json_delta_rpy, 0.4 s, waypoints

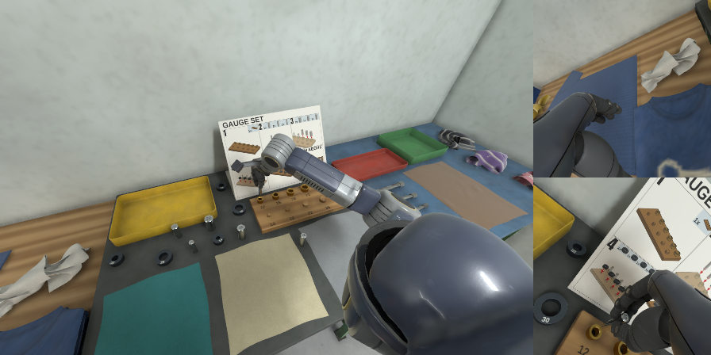R 545 -320 109, 0 0 -100, 97 -24 0, 1, tips 15 41 124, 24 56 125, 6 58 125, -10 43 56, -22 42 51. L 372 441 223, 0 0 -100, -98 -21 0, 96, tips 15 12 123, 21 -106 124, 4 -106 125, -13 -107 122, -28 -104 102. Base. Head -34 41. Camera 102 -47 601, 62 -42 -66, -56 -83 0

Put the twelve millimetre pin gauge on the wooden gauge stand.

{"right": {"position": {"x": -0.3, "y": 0.6, "z": -10.4}, "rotation": {"roll": -0.1, "pitch": 0.0, "yaw": 0.1}, "grip": 0.00, "thumb": {"thumb_x": -0.4, "thumb_y": 17.2, "thumb_z": -7.1}, "index": {"index_x": -2.1, "index_y": -9.6, "index_z": -3.7}, "middle": {"middle_x": -0.2, "middle_y": -9.6, "middle_z": -4.3}, "ring": {"ring_x": 0.6, "ring_y": -1.3, "ring_z": 0.1}, "little": {"little_x": 0.4, "little_y": 0.1, "little_z": 0.0}}, "left": {"position": {"x": -0.1, "y": 0.2, "z": 0.0}, "rotation": {"roll": 0.6, "pitch": -0.4, "yaw": 0.0}}, "base": {"forward": 0.4, "left": -0.5, "turn_left": 0.0}}
